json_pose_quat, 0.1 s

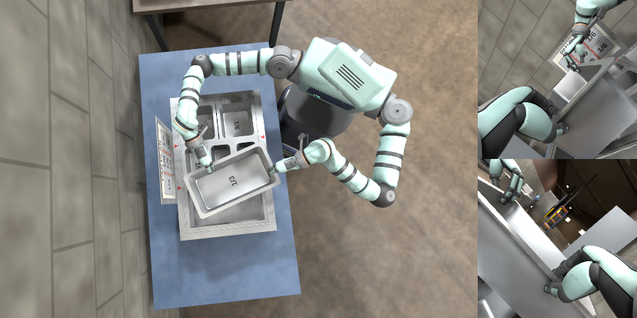R 596 -293 266, 27 34 -90, 56 70 43, 0, tips 14 30 104, 18 43 106, 4 42 104. L 506 -87 267, 37 -30 -88, -69 55 -47, 0, tips 12 -33 103, 16 -43 105, 3 -43 106. Base. Camera 656 -147 1349, -13 -6 -99, -44 90 0
{"right": {"position": [0.596, -0.293, 0.266], "rotation": [0.073, 0.324, 0.920, 0.210], "gripper": 0.000, "thumb": [0.014, 0.030, 0.104], "index": [0.018, 0.043, 0.106], "middle": [0.004, 0.042, 0.104]}, "left": {"position": [0.506, -0.087, 0.267], "rotation": [0.105, -0.420, 0.874, -0.220], "gripper": 0.000, "thumb": [0.012, -0.033, 0.103], "index": [0.016, -0.043, 0.105], "middle": [0.003, -0.043, 0.106]}, "base": [0.000, 0.000, 0.000]}

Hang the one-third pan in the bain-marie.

{"right": {"position": [0.593, -0.293, 0.269], "rotation": [0.075, 0.323, 0.919, 0.215], "thumb": [0.017, 0.051, 0.095], "index": [0.016, 0.030, 0.100], "middle": [0.004, 0.038, 0.102]}, "left": {"position": [0.502, -0.087, 0.269], "rotation": [0.107, -0.420, 0.874, -0.221], "thumb": [0.013, -0.048, 0.097], "index": [0.017, -0.033, 0.100], "middle": [0.004, -0.035, 0.101]}, "base": [0.023, 0.012, 0.036]}
